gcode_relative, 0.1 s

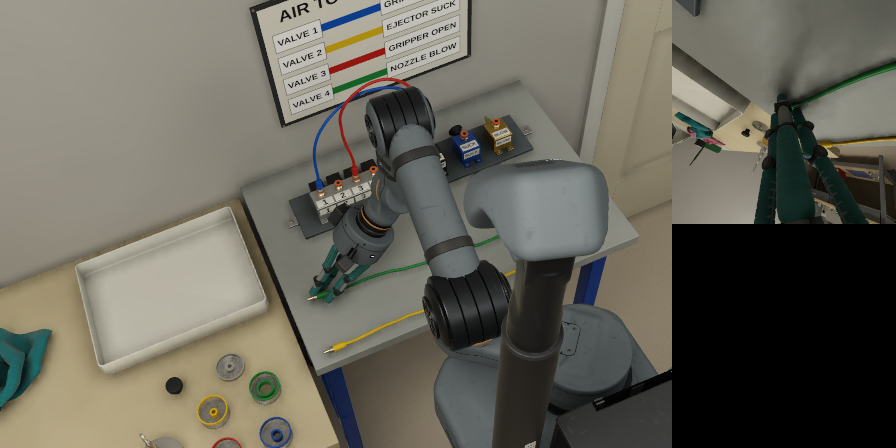R 501 263 21, 3 58 -81, -5 -81 -58, 23. Base. Camera -339 367 1403, 57 -11 -81, -35 -93 -13

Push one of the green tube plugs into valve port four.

G91 G1 X0.2 Y0.4 Z-0.6 A-0.1 B0.2 C-0.1 S22.3
